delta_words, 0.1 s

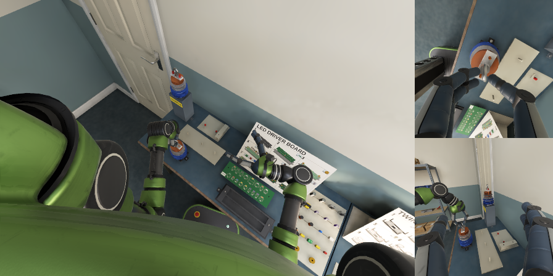R 140 628 296, -62 0 78, 78 0 62, 126, tips 0 -75 146, 12 74 147, -12 74 147. L -173 830 416, 0 100 -1, 31 1 95, 14, tips 0 16 145, 12 -15 146, -12 -15 146. Camera 1025, 0 89 46, 100 0 0

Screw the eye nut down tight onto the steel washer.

R right 0t500500500i500500500m500500500 L left 1 down 9 tipnear 1 cw 13 tipleft 1 open 1t500500500i500501500m500500500
